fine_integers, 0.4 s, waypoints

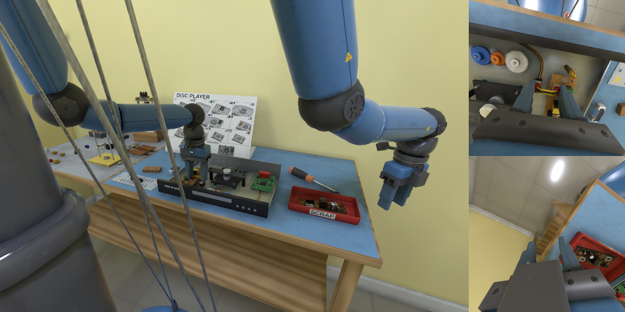R 404 -546 73, 0 0 -100, -62 78 0, 46. L 380 50 39, 0 0 -100, 0 100 0, 47. Base. Camera -198 -301 436, 85 31 -43, 35 -94 1
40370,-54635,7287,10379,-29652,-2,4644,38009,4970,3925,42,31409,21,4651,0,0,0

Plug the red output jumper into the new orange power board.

40499,-54637,7228,10376,-29638,-10,4644,37965,5035,2107,44,31436,12,3658,4,-12,-3
